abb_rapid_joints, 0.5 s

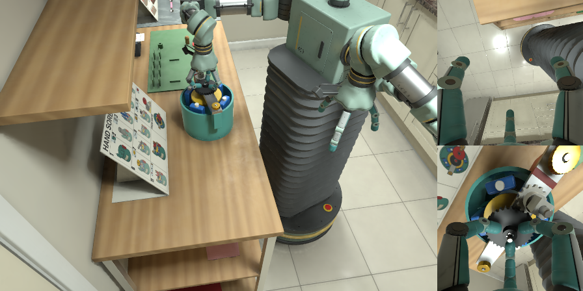R joints 87 33 -74 112 -136 132 38, 448 -137 1061, 0 -1 -100, -99 14 0, 31, tips 0 -24 132, 20 12 132, -20 12 132. L joints 101 73 -58 133 -127 162 -93, 276 346 1188, 0 0 -100, 1 -100 0, 142, tips 0 82 147, 71 -41 147, -71 -41 147. Torso joints 417. Base. Camera 823 716 1780, -29 -59 -75, -88 47 -3
T_ROB_R: MoveAbsJ [86.7,33.3,-74.2,111.9,-136.0,132.3,38.3], vmax, fine, tool0;
T_ROB_R: g_MoveTo 31.2;
T_ROB_R: Set_thumb [0.0,-24.1,132.1];
T_ROB_R: Set_index [20.3,11.6,132.1];
T_ROB_R: Set_middle [-20.1,11.8,131.8];
T_ROB_L: MoveAbsJ [101.3,73.4,-57.8,132.7,-127.5,161.6,-92.7], vmax, fine, tool0;
T_ROB_L: g_MoveTo 142.1;
T_ROB_L: Set_thumb [0.0,82.1,146.8];
T_ROB_L: Set_index [71.1,-41.2,146.5];
T_ROB_L: Set_middle [-71.3,-41.1,146.7];
Set_torso [416.9];
Set_base [0.0,0.0,0.0];

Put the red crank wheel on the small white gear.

T_ROB_R: MoveAbsJ [90.9,33.2,-73.2,111.0,-133.4,134.5,37.0], vmax, fine, tool0;
T_ROB_R: g_MoveTo 32.3;
T_ROB_R: Set_thumb [0.0,-24.2,132.4];
T_ROB_R: Set_index [19.9,11.2,132.1];
T_ROB_R: Set_middle [-20.6,12.1,131.8];
T_ROB_L: MoveAbsJ [101.4,73.4,-57.8,132.8,-127.5,161.7,-92.7], vmax, fine, tool0;
T_ROB_L: Set_thumb [0.0,82.2,147.0];
T_ROB_L: Set_index [71.1,-41.1,146.6];
T_ROB_L: Set_middle [-71.2,-41.0,146.8];
Set_base [-0.1,-0.2,0.0];
